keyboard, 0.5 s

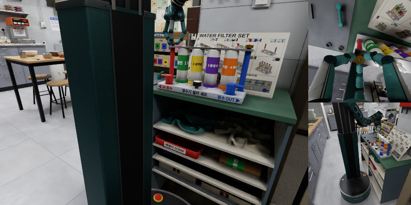R 91 6 858, 1 100 0, 67 -1 -75, 27, tips 0 -22 152, 18 11 151, -19 11 151. Base. Camera 983, 1 35 94, 100 -2 0

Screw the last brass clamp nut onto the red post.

> d1 r1 q64 thumb 0 2 1 index 1 1 2 middle 2 -1 1
